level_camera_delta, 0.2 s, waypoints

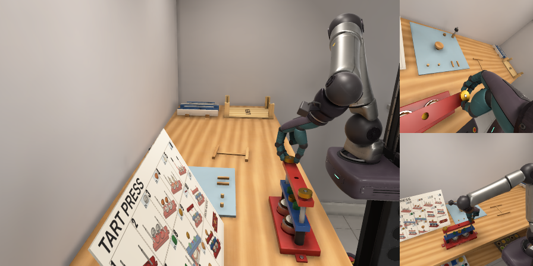R 249 333 764, 0 100 0, -58 0 81, 19, tips 10 30 123, 25 63 125, 6 64 125, -10 43 56, -22 42 51. Base. Camera 488, 0 32 95, 100 0 0

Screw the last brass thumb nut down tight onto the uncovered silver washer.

R501499500500507500486t513534484i496483493m499482492r500500500l500500500 B500500500
